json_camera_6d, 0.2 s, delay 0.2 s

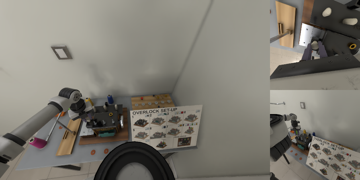R -295 180 588, 0 69 72, 81 -42 40, 23. Base. Camera 716, 0 -69 -72
{"arm": {"position": [-0.295, 0.180, 0.588], "rotation": [-0.580, -0.590, 0.561, 0.815, -0.417, 0.403], "gripper": 0.023}, "base": [0.000, 0.000, 0.000]}

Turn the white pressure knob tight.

{"arm": {"position": [-0.295, 0.180, 0.588], "rotation": [0.034, -0.724, 0.689, 0.999, 0.026, -0.022], "gripper": 0.038}, "base": [0.000, 0.000, 0.000]}
